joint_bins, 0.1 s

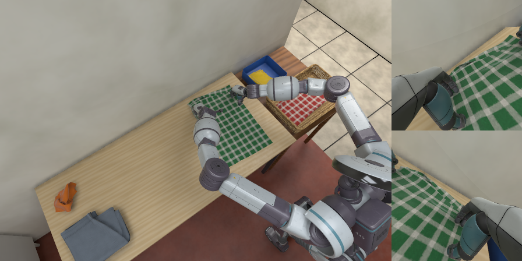R joints 121 29 -106 78 57 -57 70, 939 -106 23, -1 0 -100, 99 -10 -1, 61, tips 21 17 153, 30 99 154, 6 99 154. L joints 130 30 -124 73 76 -36 52, 969 178 28, 0 1 -100, -99 10 0, 61, tips 21 -17 153, 30 -99 155, 6 -99 154. Torso joints 378. Base. Camera 291 626 1500, 37 -22 -90, -57 -82 -4

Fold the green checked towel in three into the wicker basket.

127 128 128 127 128 129 128 132 128 128 128 128 128 128 128 128 128 127 128 128 127 128 128 128 132 128 128 128 128 128 128 128 128 128 128 128 128 128
